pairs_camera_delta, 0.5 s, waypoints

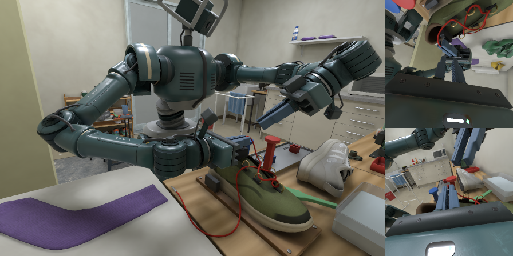R 131 32 469, 84 -13 53, 54 28 -79, 5. L 168 -14 427, -76 58 29, -13 30 -94, 16. Base. Camera 1129, 5 -95 -31

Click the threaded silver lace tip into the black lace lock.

R: position x=+0 y=+0 z=+1 rotation rx=-0.4 ry=-0.8 rz=+0.7 grip=+15 | L: position x=+0 y=+0 z=-1 | base forward=+0 left=+0 turn_left=+0.0
